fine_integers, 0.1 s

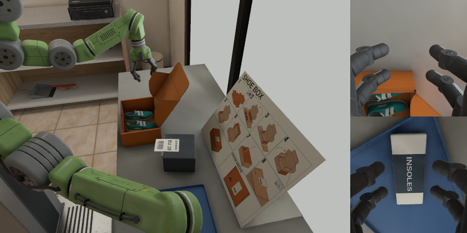R 489 -484 41, -1 1 -100, -88 47 2, 56, tips 18 -36 146, 18 36 146, -18 36 147, -18 -36 146. L 499 299 130, 8 0 -100, 100 1 8, 48, tips 18 32 147, 18 -31 147, -18 -31 146, -18 31 147. Base. Camera 467 -672 658, 13 76 -63, 98 -19 -2
48906,-48419,4091,16063,-26907,-234,5625,1832,-3588,14609,1842,3637,14610,-1842,3645,14653,-1842,-3635,14637,49888,29872,13049,21711,21838,894,4753,1821,3203,14686,1842,-3150,14678,-1842,-3141,14635,-1842,3147,14661,0,0,0

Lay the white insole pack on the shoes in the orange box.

48901,-48406,2176,16026,-26956,-85,5555,1832,-3474,14607,1842,3552,14612,-1842,3510,14655,-1842,-3500,14639,49884,29867,13054,21711,21838,891,4762,1821,3137,14688,1842,-3103,14679,-1842,-3167,14636,-1842,3172,14662,-5,14,1
